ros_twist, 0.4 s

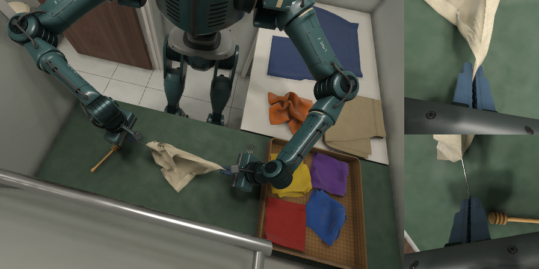R 449 -179 873, 2 4 -100, 98 -17 1, 2. L 507 177 870, -9 -57 -82, -99 14 1, 2. Base. Camera 638 89 1530, -36 -2 -93, -17 99 5

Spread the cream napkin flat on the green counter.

right_twist: {linear: {x: 0.003, y: 0.012, z: 0.000}, angular: {x: 0.00, y: 0.00, z: 0.02}}
right_gripper: {position: 0.000}
left_twist: {linear: {x: 0.002, y: -0.002, z: -0.011}, angular: {x: 0.08, y: -0.02, z: -0.01}}
left_gripper: {position: 0.000}
cmd_vel: {linear: {x: 0.000, y: 0.000}, angular: {z: 0.000}}
